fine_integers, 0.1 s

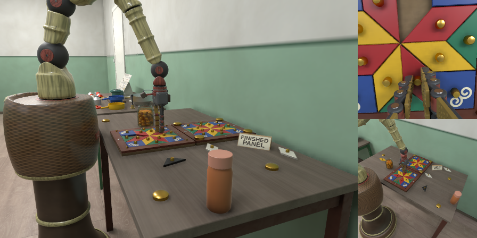R 507 -14 45, 0 0 -100, -32 95 0, 12. Base. Camera 524 -1207 371, 6 97 -23, 100 -6 0
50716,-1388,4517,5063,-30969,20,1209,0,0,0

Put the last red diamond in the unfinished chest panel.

50743,-1384,4365,5063,-30963,23,2226,-15,15,1
